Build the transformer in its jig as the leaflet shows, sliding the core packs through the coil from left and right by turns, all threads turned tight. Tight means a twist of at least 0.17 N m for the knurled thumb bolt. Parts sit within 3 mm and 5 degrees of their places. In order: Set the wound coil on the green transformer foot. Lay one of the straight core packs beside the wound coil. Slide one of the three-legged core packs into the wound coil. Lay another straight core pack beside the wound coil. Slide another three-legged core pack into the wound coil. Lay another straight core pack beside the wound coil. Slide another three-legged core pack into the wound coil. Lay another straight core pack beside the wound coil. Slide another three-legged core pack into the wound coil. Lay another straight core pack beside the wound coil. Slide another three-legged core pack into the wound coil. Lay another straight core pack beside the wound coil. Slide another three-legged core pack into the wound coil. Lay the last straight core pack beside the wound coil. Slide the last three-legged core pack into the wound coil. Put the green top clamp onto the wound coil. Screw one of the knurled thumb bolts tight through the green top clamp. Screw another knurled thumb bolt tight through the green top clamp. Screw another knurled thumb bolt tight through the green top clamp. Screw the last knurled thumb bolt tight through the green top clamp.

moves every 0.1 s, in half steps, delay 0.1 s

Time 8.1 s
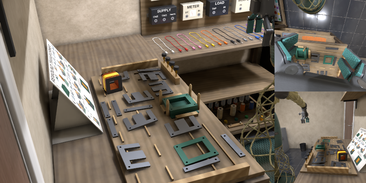C530 R599594497500600500510500400112e563527612

hold
B500500505
B500500516
B500500531
R501500496 B500500546
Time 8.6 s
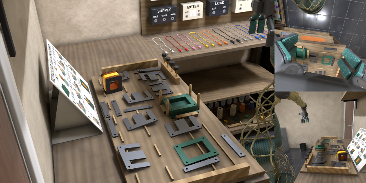C530 R601594495500600500513500401112e562527609

B500500558
R503500497 B500500565
B500500569
B500500569
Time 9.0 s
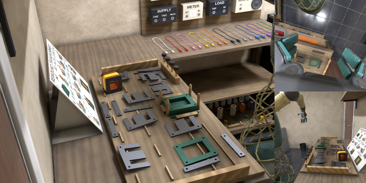C530 R620594478500600500530500405112e560527586

B500500565
B500500556
B500500544
B500500530
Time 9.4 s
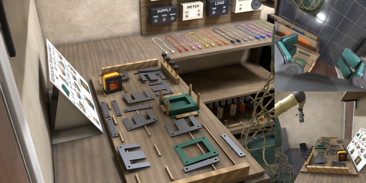C530 R641594466500600500547500412112e563526559

R497500503 B500500515
hold
hold
hold
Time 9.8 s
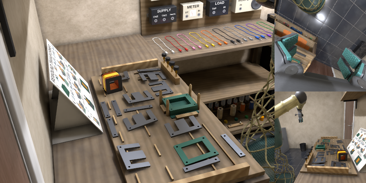C530 R645594464500600500551500414112e565526552

hold
R483504509500500500468
R463510520
R438518532
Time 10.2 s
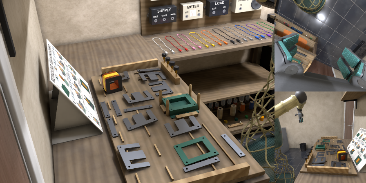C530 R643595465500600500551500414104e564527553

R421524541
R413524547500502500500
R411526549
R410526547
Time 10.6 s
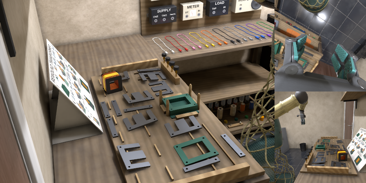C530 R623601476501600499550499413080e549532570

R410526547
R410526547501502501500
R410526547
R407526548
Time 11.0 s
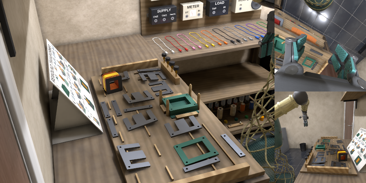C530 R606606485500600500549499413080e542536583

R410526547
R410526547500502500500
R410526547
R410526547
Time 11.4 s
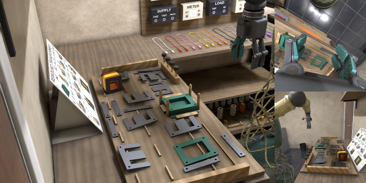C530 R585612495501600499549499413080e534543601

R410526547
R411526546501502501500e483532574
R410526547
R410528547
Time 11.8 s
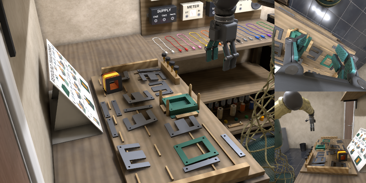C530 R563619507501600500548499412080e529551622

R408526546
R408524546500502503500
R410526547
R410526547500502500500e498532558
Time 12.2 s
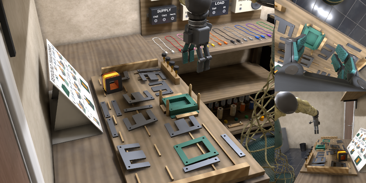C530 R545624516500600500547500412080e528555633

R411526546
R410528547
R410526547
R410526547501502501500
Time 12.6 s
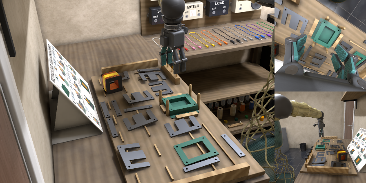C530 R525630527501600500547499412080e528561645

R410526547
R411526546500502503500
R410526547e503526530
R410526547
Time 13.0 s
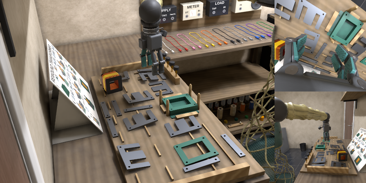C530 R505636537501600500546499411080e529565653

R411526546
R410524545
R410524545500502500500
R410526547
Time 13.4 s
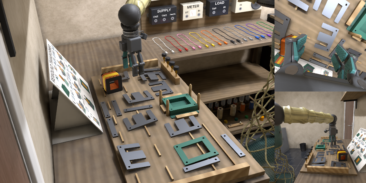C530 R485642548501600500546499411080e530570658

R411526546500502503500
R418524541
R431520537
R450514525
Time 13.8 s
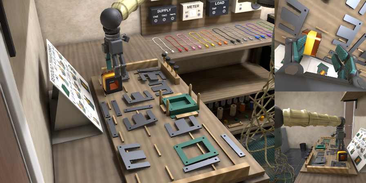C530 R466648558501600500545499411080e529573659

R468508514
R487502505
R499498499
hold
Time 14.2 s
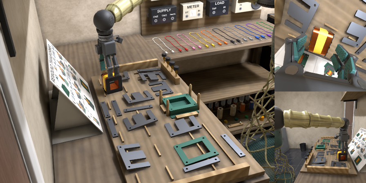C530 R460650561501600500545499411080e529575658

R501498499
hold
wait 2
R503496497
hold
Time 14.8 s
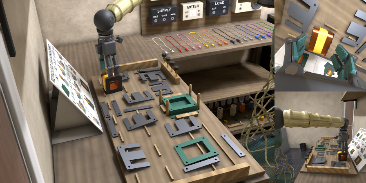C530 R460649561500600500545500411080e529574658

R501498499
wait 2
R504514504500502500500e500512506
R507528510500504500500e502518513
R506534508500504500500
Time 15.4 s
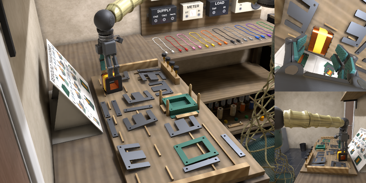C530 R461651561500600500544500410080e529576659

R503532503
R501526499
R501520499
hold
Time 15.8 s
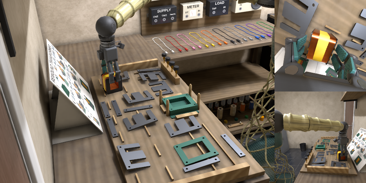C530 R461657562500600500543500410080e529578659

hold
R500500500500500500468
R501500499
hold
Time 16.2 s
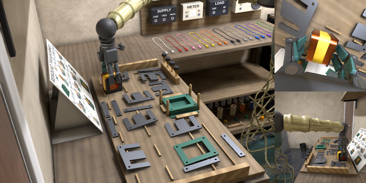C530 R461659562500600500543500410072e529579659

hold
hold
hold
R501480499
